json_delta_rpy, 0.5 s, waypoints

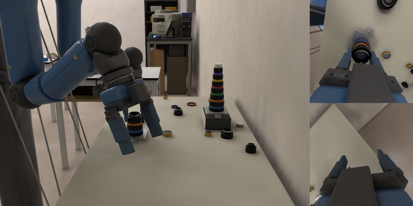R 396 -398 207, 36 -21 -91, -50 -87 0, 94. L 311 93 78, 0 0 -100, 95 31 0, 54. Base. Camera 468 -1015 480, -7 95 -30, 100 7 -1

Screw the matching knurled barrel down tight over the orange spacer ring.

{"right": {"position": {"x": -0.4, "y": -0.2, "z": 0.1}}, "left": {"position": {"x": 0.1, "y": 0.0, "z": 0.8}, "rotation": {"roll": 0.0, "pitch": 0.0, "yaw": -63.3}, "grip": 0.47}, "base": {"forward": 0.0, "left": -0.1, "turn_left": 0.0}}
